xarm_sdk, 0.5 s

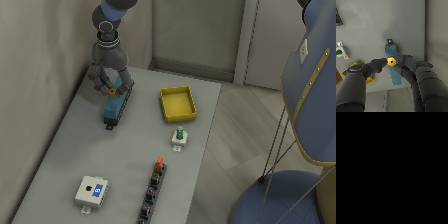R 712 -64 926, 0 0 -100, 84 -55 0, 15, tips 0 -22 176, 15 15 178, -15 15 178. Camera 675 1101 2117, -7 -66 -74, -100 9 2
arm.set_servo_cartesian([711.9, -63.8, 926.0, -179.9, -0.1, 56.8])
arm.set_gripper_position(82)
arm.move_thumb(0.0, -22.3, 176.1)
arm.move_index(15.2, 15.1, 177.6)
arm.move_middle(-15.2, 14.6, 177.9)

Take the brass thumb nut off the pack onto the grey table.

arm.set_servo_cartesian([743.3, 28.0, 913.7, -179.9, -0.2, 15.2])
arm.set_gripper_position(0)
arm.move_thumb(0.0, -13.8, 173.1)
arm.move_index(15.2, 7.1, 174.6)
arm.move_middle(-15.2, 11.1, 176.9)
